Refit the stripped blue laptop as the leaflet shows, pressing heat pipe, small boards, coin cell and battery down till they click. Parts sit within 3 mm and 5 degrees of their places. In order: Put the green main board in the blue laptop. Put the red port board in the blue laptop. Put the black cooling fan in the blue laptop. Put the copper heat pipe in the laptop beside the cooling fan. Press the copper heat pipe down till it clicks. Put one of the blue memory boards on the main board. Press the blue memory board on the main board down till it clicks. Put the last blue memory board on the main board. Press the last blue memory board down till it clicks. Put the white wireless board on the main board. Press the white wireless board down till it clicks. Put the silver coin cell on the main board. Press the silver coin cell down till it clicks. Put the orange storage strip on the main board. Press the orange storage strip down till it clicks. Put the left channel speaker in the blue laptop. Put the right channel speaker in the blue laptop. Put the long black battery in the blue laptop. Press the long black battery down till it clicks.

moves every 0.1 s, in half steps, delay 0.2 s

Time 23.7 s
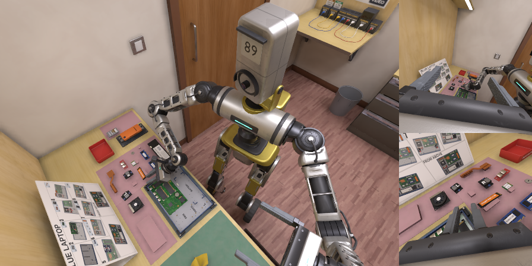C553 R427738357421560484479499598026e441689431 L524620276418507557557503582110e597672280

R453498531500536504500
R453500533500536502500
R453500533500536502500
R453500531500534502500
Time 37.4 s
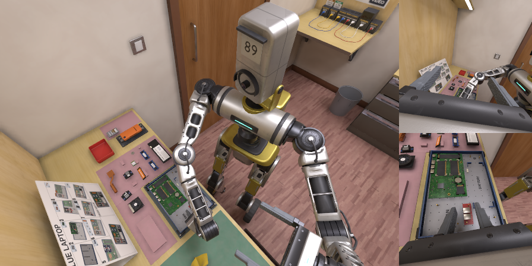C553 R483741324463572559568478570056e478670352 L524619276418507557557503582110e597672280

R440500505494466505500e456470517
R440500505494464505500
R440500505494464505500
R442500504494466503500
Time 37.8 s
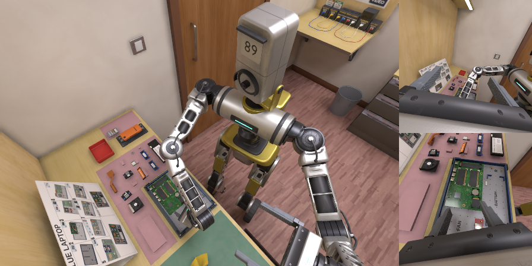C553 R471738325448573545549483585066e467664356 L524619276418507557557503582110e597672280

R442500504496466502500
R442500502494466505500
R444500502494466505500
R444500502494466503500
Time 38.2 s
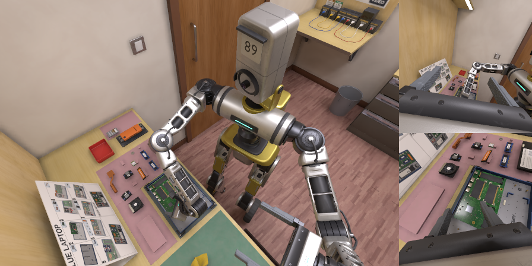C553 R458738326437573526525487596066e458658361 L524620276418507557557503582110e597672280

R444500504494464503500e458486541
R444500504494464505500e455496549
R444502504494466505500e456502553
R446500504494466503500e456504559
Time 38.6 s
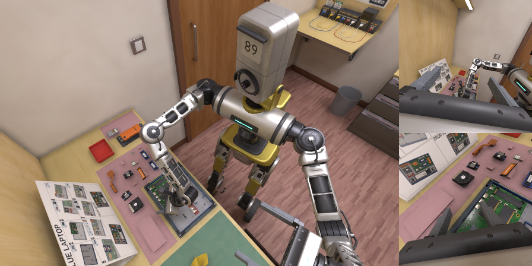C553 R445738326431572505498492600066e449654369 L524619276418507557557503582110e597671281

R446496502494466503500e457504567
R446498502494466505500e461502569
R448502504494464505500e464506574
R448500504494464503500e468510578
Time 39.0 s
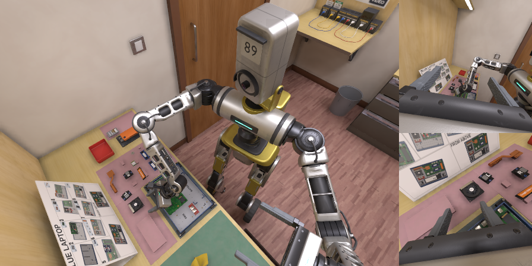C553 R433738327430570483473496596066e439654382 L524619276418507557557503582110e597672280

R448498504494466503500e473510582
R452500503494468505500e480512575
R458508503494470505500e487514564
R468516504496478502500e493520549
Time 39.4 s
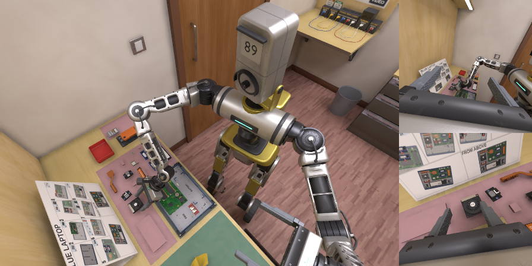C553 R421738328436567462448498586066e432656399 L524619276418507557557503582110e597672280

R482526502498490500500e499528528
R496530502e503532512
R500518500
hold
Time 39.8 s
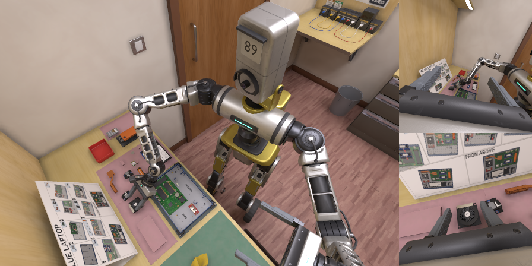C553 R415742329442565451435499576066e431660409 L524619276418507557557504582110e597672280

hold
R500508500498500500500
R500516498
R502518498
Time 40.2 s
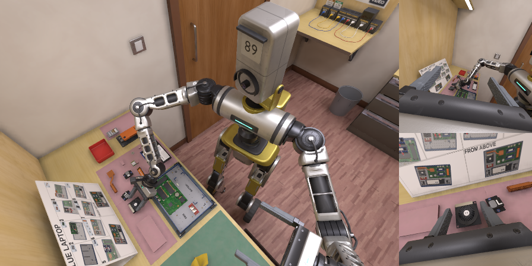C553 R415744329442564451435500576066e431663410 L524620276418507557557503582110e597672280

R502514498
R500508500
hold
hold
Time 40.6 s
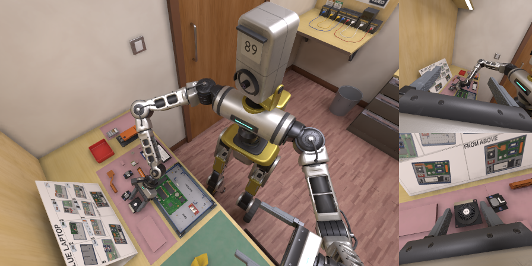C553 R415747328442564450435500576066e432665409 L524620276418507557557503582110e597672280

R500500502500500500484
hold
hold
hold
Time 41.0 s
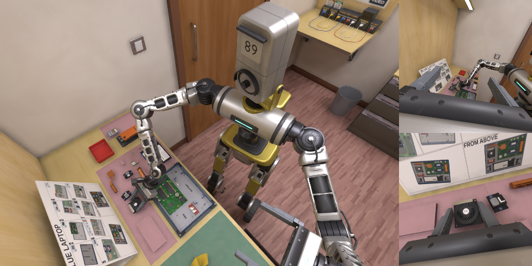C553 R415747328442564450435500576054e432665409 L524620276418507557557503582110e597672280

R500496500
R500478500
R506460497
R531452492
R561458487
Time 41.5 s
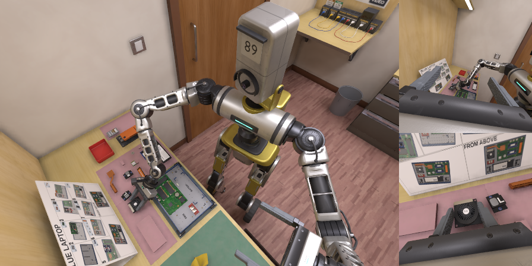C553 R415746329442564450435500576054e431664409 L524620276418507557557503582110e597672280

R584474481
R596492477e512512446
R602500477e517518438
R604502476e525526433
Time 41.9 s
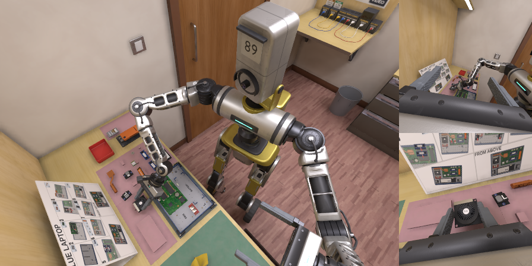C553 R427737326442564450435500576054e431662407 L524619276418507557557503582110e597672280

R604500476e530528430
R604500476e536528430
R604500476e543530431
R600502479e549532432
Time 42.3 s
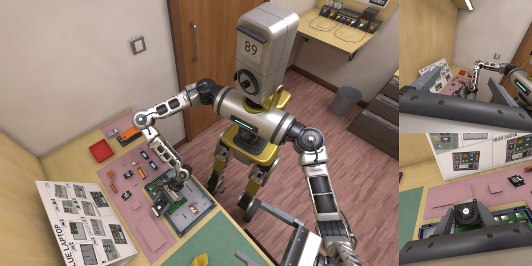C553 R449737321442564450435500576054e436667392 L524620276418507557557503582110e597672280

R584508481
R565518485
R535528492
R512532497
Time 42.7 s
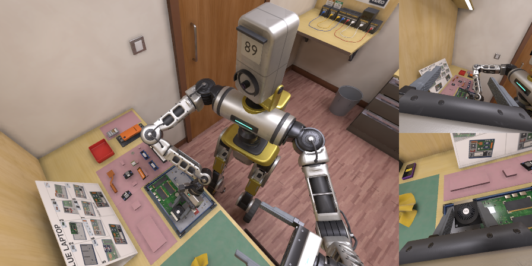C553 R471738316441564450435500576054e446674378 L525620276418507557557503582110e597672280

R500524500
R500510500
R500504500
hold
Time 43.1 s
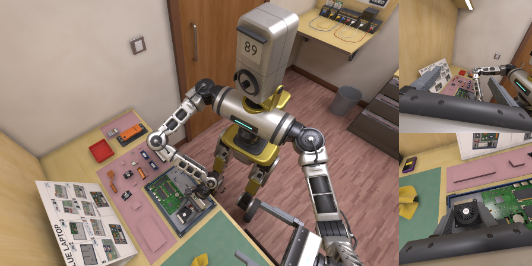C553 R475743315441564450435500576054e451678375 L524620276418507557557503582110e597672280

hold
hold
R498502500
R498506502
R500510502
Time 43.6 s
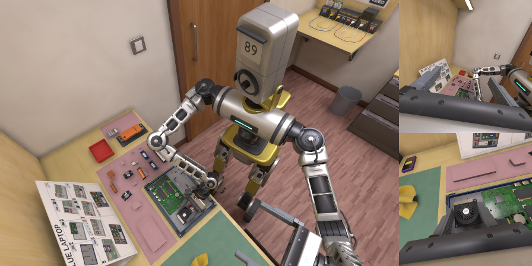C553 R475744315442564450435500576054e451679375 L524620276418507557557503582110e597672280

R500512500
R500512500
R500510500
hold
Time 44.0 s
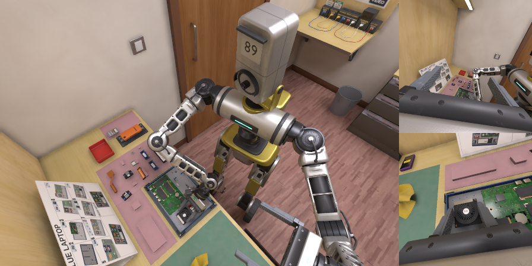C553 R475746315442564450435500576054e451680375 L524620276418507557557503582110e597672280

hold
hold
R500500500500498500510
R500500500500498500508
hold
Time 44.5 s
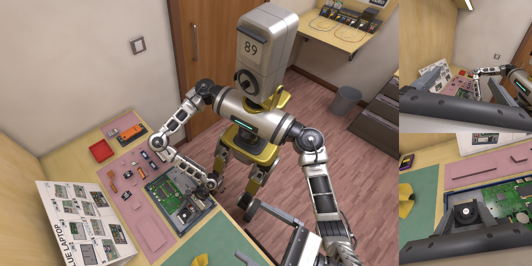C553 R475747315442564450435500576054e451680375 L524620276418507557557503582110e597672280

hold
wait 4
R500488500
R500468500
R487456508500502500484
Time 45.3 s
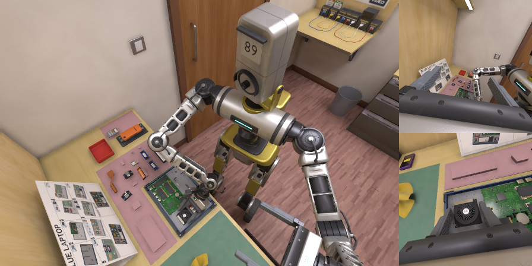C553 R475747315442564449434500576062e451680376 L524620276418507557557503582110e597672280

R462454520
R438466535
R421484545
R413498548502500498500e448462576
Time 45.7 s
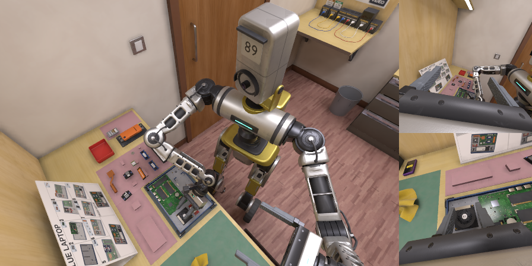C553 R471739317442564450435500576046e446675378 L525620276418507557557503582110e597672280

R409500548e455462582
R409500550e461466587
R411500552e470468588
R411500550
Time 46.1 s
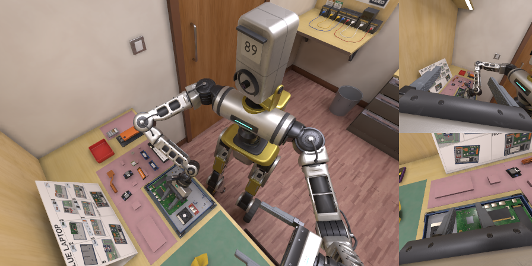C553 R453737327442565450435500576046e435667395 L524620276418507557557503582110e597672280

R411500548502500500500
R411500550e492482591
R409500550e498488595
R409500550
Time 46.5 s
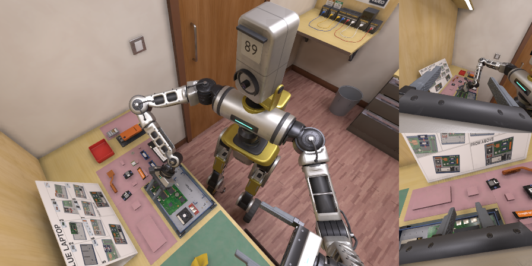C553 R433737338443565451435500576046e430660414 L524620276418507557557503582110e597672280

R411500550500500498500
R411500550
R411500550
R411500550502500500500
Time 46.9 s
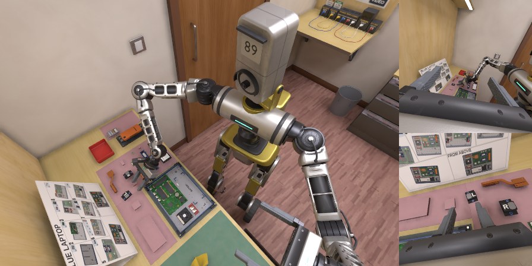C553 R413737350443566451435500576046e431657433 L524620276418507557557503582110e597672280

R411500550
R411500550
R411498550
R421504545
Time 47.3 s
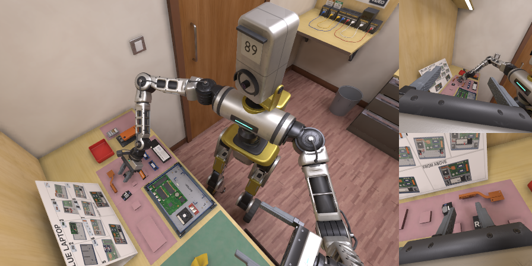C553 R394737361444567451435500576046e433655443 L524620276418507557557503582110e597672280

R439514535
R462526522502500498500
R483532508
R496528500
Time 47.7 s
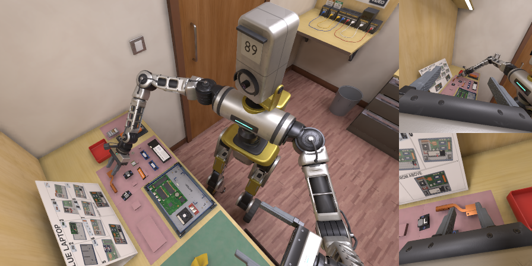C553 R377738370444567451435500576046e434655446 L524620276418507557557503582110e597672280

hold
hold
hold
hold
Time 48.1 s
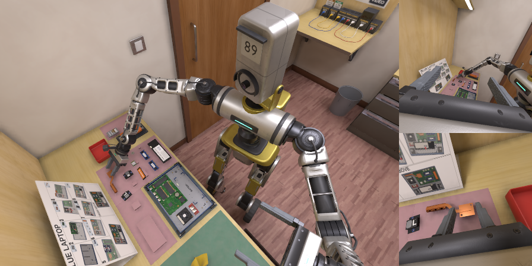C553 R374743371444567451435500576046e434657443 L524620276418507557557503582110e597672280

R502510502500502502500
R502518502
R500518500500502500500
R500516500
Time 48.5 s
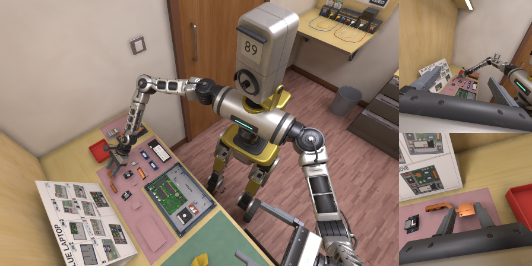C553 R375745372443567452435500576046e434658443 L524620276418507557557503582110e597672280

R500510500
hold
R500500500
hold
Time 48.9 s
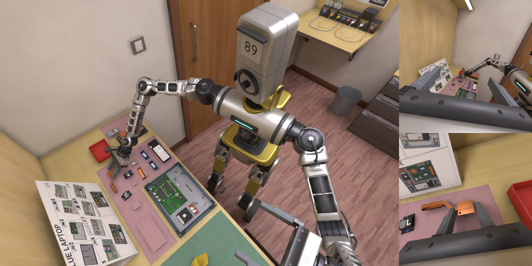C553 R375748372443567452436500577046e433660442 L524620276418507557557503582110e597672280

R500500500500500500484
hold
hold
hold
R500496500
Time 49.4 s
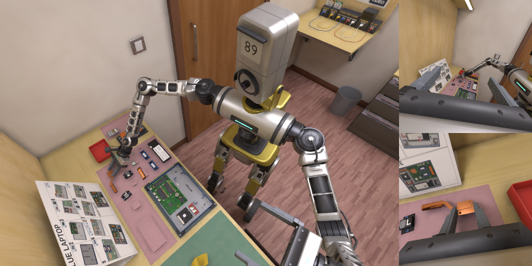C553 R375748372443567452436500577037e433660442 L524620276418507557557503582110e597672280

R500478500
R504458498500500500490
R525448487
R551452474
R574470464
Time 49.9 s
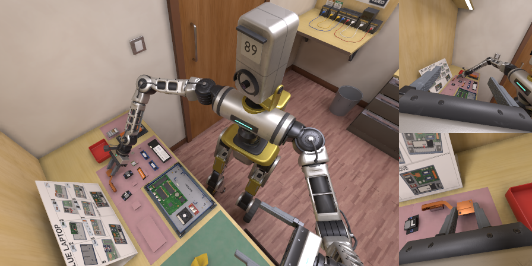C553 R375743371443567452436500577037e434657443 L524620276418507557557503582110e597672280

R588490458
R593500453
R595502451
R595500451
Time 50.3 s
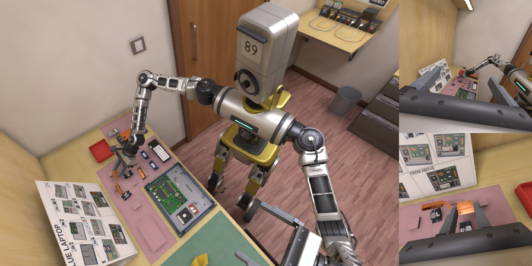C553 R390736364443567453436500577037e434655446 L524620276418507557557503582110e597672280

R595500453
R595500453
R593502453
R593500451e492520426
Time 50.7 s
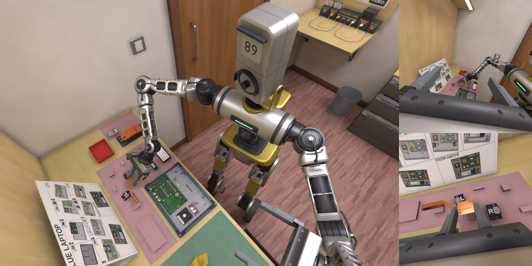C553 R411736354443567452436500577037e432658438 L524620276418507557557503582110e597672280

R595500451e495522420
R595500453500498500500e503528415
R595502453e508532413
R593500453e516534412
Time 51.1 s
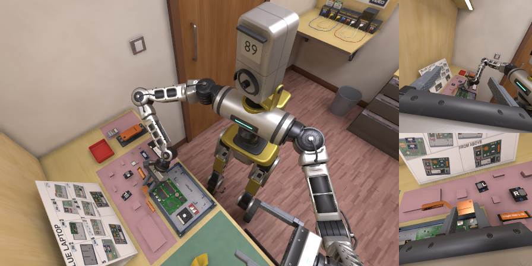C553 R432736343443567452436500576037e430663423 L524619276418507557557503582110e597672280

R590502456e524532411
R572512464
R549524474
R525532487
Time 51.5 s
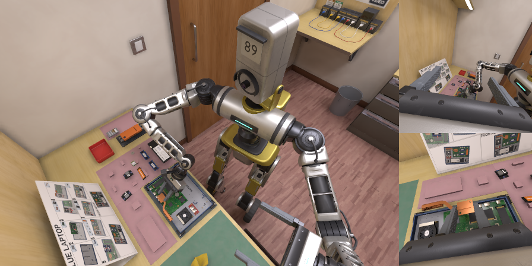C553 R452736333443567452435500576037e434670403 L524619276418507557557503582110e597672280

R508534497
R502524500
R500510500
R500502500
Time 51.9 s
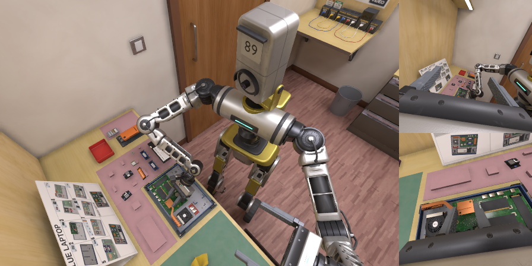C553 R459743330443567452435499576037e438676396 L524620276418507557557503582110e597672280

hold
hold
R502502502
R502504502
R502508502
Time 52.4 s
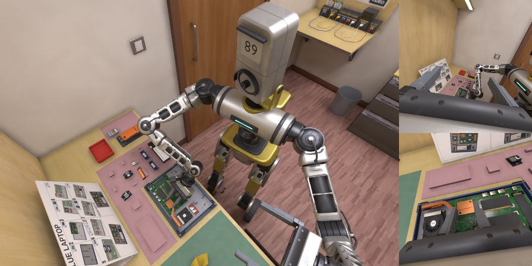C553 R459744330443567452435500576037e438677396 L524620276418507557557503582110e597672280

R500510500
R500512500
R500510500
R500506502
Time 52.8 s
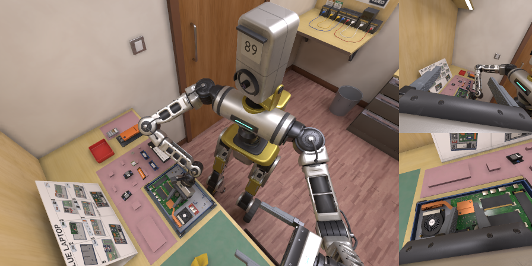C553 R460746330443567452435500576037e439677396 L524620276418507557557503582110e597672280

hold
hold
R500502500500500500510
R500502500500500500506
R500500500
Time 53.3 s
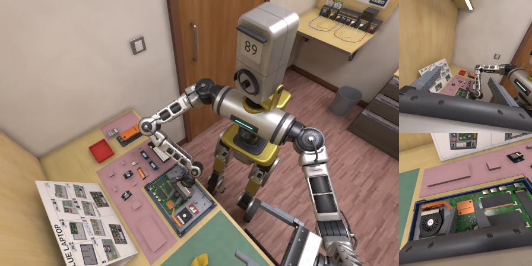C553 R460747330443567452435500576037e439678396 L524620276418507557557503582110e597672280

hold
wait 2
R500498500
R500486498
R498476496
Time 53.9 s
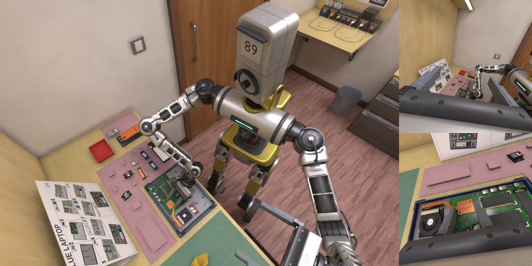C553 R460747330443567452435500576043e439678396 L524620276418507557557503582110e597672280

R489482493
R485494490
R489498491
hold
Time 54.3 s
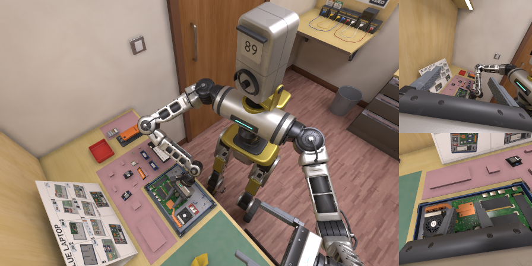C553 R459744329443567452435500576043e438676396 L524620276418507557557503582110e597672280

hold
R500500500500500500464
hold
hold
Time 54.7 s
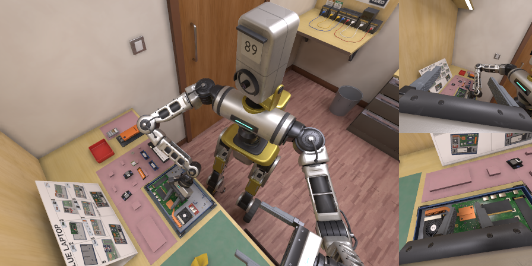C553 R457743328443567452435500576043e438676396 L524620276418507557557503582110e597672280

hold
R500502500
R502508500
R502516500
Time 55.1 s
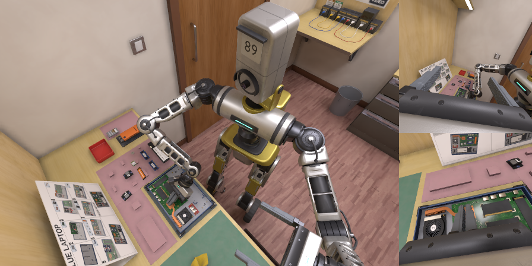C553 R457743328443567452435500576003e438676396 L524620276418507557557503582110e597672280

R502518500
R502518502
R503524506
R501528508
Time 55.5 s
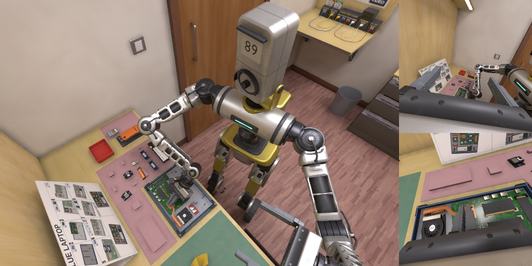C553 R458745328443566451435500576003e439677396 L525619276418507557557503582110e597672280

R501528508
hold
hold
R497508508
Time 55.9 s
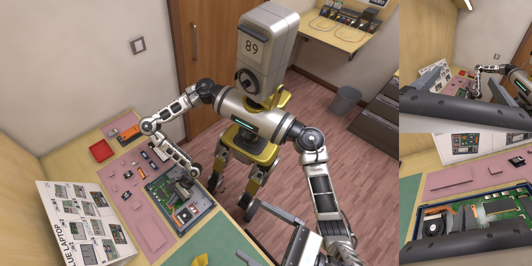C553 R458745327442564450435501576003e439678395 L525619276418507557557504582110e597672280

R493486511506500495540
R483466524504500496540
R473454545502500498540
R462472571500500500536e470462574
